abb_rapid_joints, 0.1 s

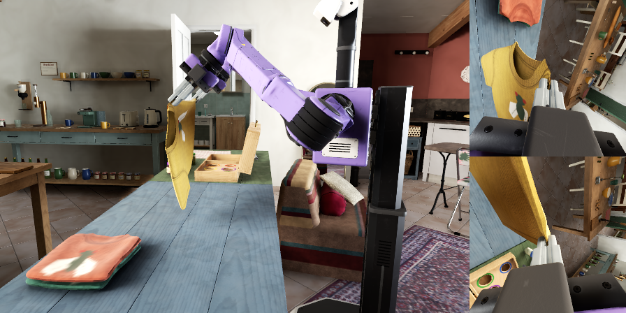R joints 101 7 109 81 -88 -100 -7, 603 113 1192, 66 24 -71, 66 24 71, 4. L joints 141 94 77 122 -69 -113 169, 471 479 1190, 66 24 -71, 67 24 71, 4. Torso joints 735. Base. Camera 7 1214 1197, 36 -91 -19, -93 -37 0
T_ROB_R: MoveAbsJ [101.1,7.3,108.7,80.8,-87.7,-100.2,-6.9], vmax, fine, tool0;
T_ROB_R: g_MoveTo 3.6;
T_ROB_L: MoveAbsJ [141.1,94.3,77.1,122.3,-69.1,-113.0,169.1], vmax, fine, tool0;
T_ROB_L: g_MoveTo 4.1;
Set_torso [734.9];
Set_base [0.0,0.0,0.0];

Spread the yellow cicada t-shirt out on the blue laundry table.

T_ROB_R: MoveAbsJ [100.3,11.5,109.4,83.4,-87.5,-102.6,-5.1], vmax, fine, tool0;
T_ROB_R: g_MoveTo 4.2;
T_ROB_L: MoveAbsJ [139.8,88.1,74.8,119.4,-71.3,-106.4,167.3], vmax, fine, tool0;
T_ROB_L: g_MoveTo 4.5;
Set_base [-6.5,-0.1,2.1];
